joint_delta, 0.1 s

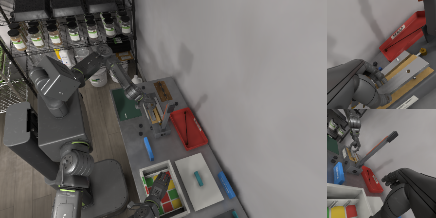R joints 119 119 -121 125 124 -47 -55, 365 -340 1041, 31 33 -89, 61 65 45, 81, tips 13 -11 103, 18 89 104, 3 89 105, -11 90 102, -24 88 86. L joints 86 51 -105 124 36 -70 88, 489 150 947, 4 0 -100, -100 0 -4, 20, tips 12 -23 105, 20 -54 106, 6 -55 105, -8 -36 47, -18 -35 43. Torso joints 757. Base. Camera 232 -575 1978, 26 54 -80, 93 -35 7

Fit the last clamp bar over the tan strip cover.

Rt500500500i500500500m500500500r500500500l500500500 L490494498495489494514485t502486497i499509497m500504498r500501500l501501501
